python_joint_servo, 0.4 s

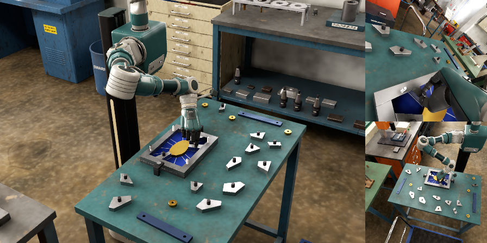R joints 110 54 -127 132 -124 94 -44, 432 -237 46, 1 -2 -100, 57 -82 2, 4, tips 15 33 125, 16 58 127, 7 45 63, -10 43 56, -22 42 51. Torso joints 648. Base. Camera 1051 -1426 993, -42 74 -53, 88 48 -3
arm.servo_j([1.912, 0.943, -2.225, 2.308, -2.165, 1.637, -0.764])
arm.gripper.move(0.004)
arm.move_thumb(0.015, 0.033, 0.125)
arm.move_index(0.016, 0.058, 0.127)
arm.move_middle(0.007, 0.045, 0.063)
arm.move_ring(-0.010, 0.043, 0.056)
arm.move_little(-0.022, 0.042, 0.051)
torso.move(0.648)
base.move(0.000, 0.000, 0.000)

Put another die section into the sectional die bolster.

arm.servo_j([1.972, 0.934, -2.168, 2.256, -2.079, 1.649, -0.854])
arm.gripper.move(0.010)
arm.move_thumb(0.015, 0.027, 0.124)
arm.move_index(0.016, 0.065, 0.126)
arm.move_middle(0.007, 0.045, 0.065)
arm.move_ring(-0.010, 0.043, 0.058)
